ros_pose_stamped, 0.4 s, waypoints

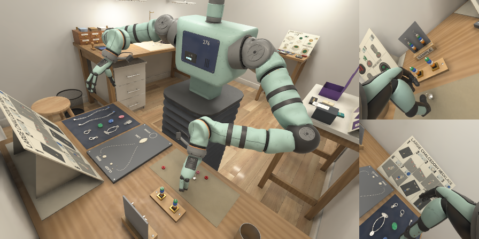R 413 -216 219, 0 0 -100, 100 0 0, 81, tips 13 -10 103, 18 89 104, 3 90 105. L 397 258 39, 1 0 -100, -89 -46 0, 14, tips 14 -21 90, 15 -58 92, 5 -36 62. Base. Camera 727 472 582, -63 -52 -57, -69 72 10
right_pose: {position: {x: 0.4132, y: -0.2164, z: 0.2192}, orientation: {x: -0.707, y: -0.707, z: 0.001, w: 0.001}}
right_gripper: {position: 0.0806}
right_thumb: {thumb_x: 0.0127, thumb_y: -0.0103, thumb_z: 0.1033}
right_index: {index_x: 0.0178, index_y: 0.0890, index_z: 0.1043}
right_middle: {middle_x: 0.0034, middle_y: 0.0896, middle_z: 0.1053}
left_pose: {position: {x: 0.3974, y: 0.2581, z: 0.0394}, orientation: {x: -0.854, y: 0.520, z: -0.003, w: 0.001}}
left_gripper: {position: 0.0140}
left_thumb: {thumb_x: 0.0143, thumb_y: -0.0206, thumb_z: 0.0902}
left_index: {index_x: 0.0145, index_y: -0.0579, index_z: 0.0917}
left_middle: {middle_x: 0.0048, middle_y: -0.0364, middle_z: 0.0621}
base: {forward: 0.0000, left: 0.0000, turn_left: 0.000}

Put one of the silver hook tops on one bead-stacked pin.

right_pose: {position: {x: 0.4137, y: -0.2166, z: 0.2189}, orientation: {x: -0.707, y: -0.707, z: 0.001, w: 0.001}}
right_thumb: {thumb_x: 0.0126, thumb_y: -0.0103, thumb_z: 0.1033}
left_pose: {position: {x: 0.3957, y: 0.2584, z: -0.0024}, orientation: {x: -0.857, y: 0.515, z: -0.001, w: 0.001}}
left_thumb: {thumb_x: 0.0144, thumb_y: -0.0206, thumb_z: 0.0901}
left_index: {index_x: 0.0146, index_y: -0.0571, index_z: 0.0916}
left_middle: {middle_x: 0.0047, middle_y: -0.0364, middle_z: 0.0623}
